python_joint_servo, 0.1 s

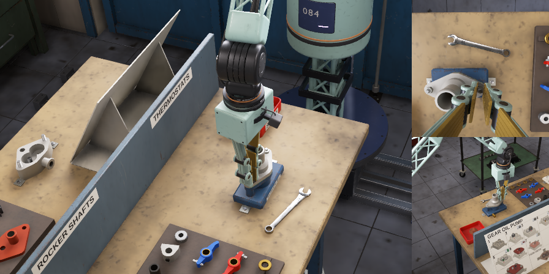R joints -7 52 83 0 45 106, 929 113 96, 0 0 -100, 99 -15 0, 12. Torso joints 165. Camera 1946 618 1296, -63 -38 -68, -44 89 -9
arm.servo_j([-0.125, 0.913, 1.441, -0.001, 0.789, 1.844])
arm.gripper.move(0.012)
torso.move(0.165)

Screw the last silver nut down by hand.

arm.servo_j([-0.125, 0.913, 1.441, -0.001, 0.789, 1.975])
arm.gripper.move(0.007)
